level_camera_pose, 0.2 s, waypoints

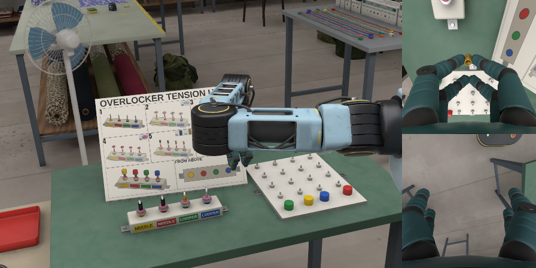R 829 490 1140, 0 100 0, -100 0 3, 112, tips 19 -66 131, 19 66 131, -19 66 131, -19 -66 131. L 68 651 1195, 0 100 1, -24 -1 97, 6, tips 19 10 131, 19 -13 131, -19 -6 130, -19 7 130. Base. Camera 770, -2 42 91, 100 5 0
R707623535500600500400500503112t500500500i500500500m500500500r500500500 L517663549500600501476499597006t500500500i500500500m500500500r500500500 B500500500

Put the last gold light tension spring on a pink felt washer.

L505663540500600500474500596000t500496498i500507497m500505498r500495498
